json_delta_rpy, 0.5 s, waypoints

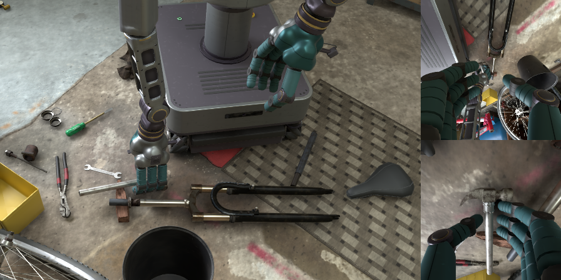R 408 -372 38, 7 -14 -99, 98 20 4, 34, tips 0 -35 232, 37 30 234, 0 27 235, -37 27 234. L 500 -14 514, 0 -29 -96, 100 -6 2, 59, tips 0 45 232, 37 -41 234, 0 -42 235, -37 -41 234. Camera 1372 -420 1402, -62 18 -76, 20 98 7

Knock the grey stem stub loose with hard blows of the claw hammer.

{"right": {"position": {"x": -2.3, "y": 0.1, "z": -3.2}, "rotation": {"roll": 1.5, "pitch": -2.7, "yaw": 0.4}, "grip": 0.11, "thumb": {"thumb_x": 0.0, "thumb_y": 7.2, "thumb_z": 0.1}, "index": {"index_x": 0.0, "index_y": -0.6, "index_z": -0.2}, "middle": {"middle_x": 0.0, "middle_y": -3.9, "middle_z": 0.0}, "ring": {"ring_x": 0.0, "ring_y": -4.1, "ring_z": 0.0}}, "left": {"position": {"x": 0.0, "y": 0.1, "z": 0.0}, "thumb": {"thumb_x": 0.0, "thumb_y": 0.6, "thumb_z": -0.1}, "index": {"index_x": 0.0, "index_y": -0.4, "index_z": -0.2}, "middle": {"middle_x": 0.0, "middle_y": -0.4, "middle_z": 0.0}, "ring": {"ring_x": 0.0, "ring_y": -0.4, "ring_z": -0.1}}}
